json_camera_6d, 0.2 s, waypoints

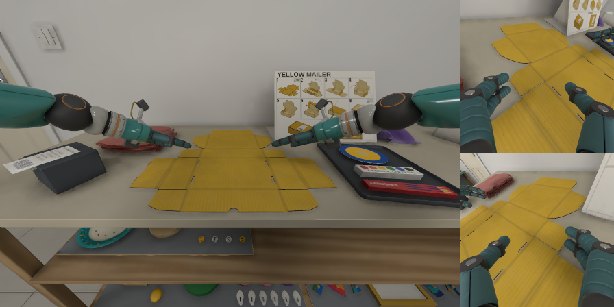R 174 -35 475, -66 20 73, 72 -12 68, 90, tips 0 -54 146, 12 53 147, -12 53 147. L -168 -33 479, 64 21 74, 73 15 -67, 90, tips 0 54 146, 12 -53 147, -12 -53 147. Base. Head 0 28. Camera 1060, 0 -88 -47
{"right": {"position": [0.174, -0.035, 0.475], "rotation": [-0.223, -0.972, 0.069, 0.722, -0.117, 0.682], "gripper": 0.090, "thumb": [0.000, -0.054, 0.146], "index": [0.012, 0.053, 0.147], "middle": [-0.012, 0.053, 0.147]}, "left": {"position": [-0.168, -0.033, 0.479], "rotation": [0.248, -0.967, 0.057, 0.726, 0.147, -0.671], "gripper": 0.090, "thumb": [0.000, 0.054, 0.146], "index": [0.012, -0.053, 0.147], "middle": [-0.012, -0.053, 0.147]}, "base": [0.000, 0.000, 0.000], "head": [-0.001, 0.487]}

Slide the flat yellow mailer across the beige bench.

{"right": {"position": [0.176, -0.028, 0.479], "rotation": [-0.223, -0.972, 0.069, 0.722, -0.117, 0.682], "gripper": 0.090, "thumb": [0.000, -0.054, 0.146], "index": [0.012, 0.053, 0.147], "middle": [-0.012, 0.053, 0.147]}, "left": {"position": [-0.167, -0.026, 0.483], "rotation": [0.248, -0.967, 0.057, 0.726, 0.147, -0.671], "gripper": 0.090, "thumb": [0.000, 0.054, 0.146], "index": [0.012, -0.053, 0.147], "middle": [-0.012, -0.053, 0.147]}, "base": [0.000, 0.000, 0.000], "head": [-0.013, 0.481]}
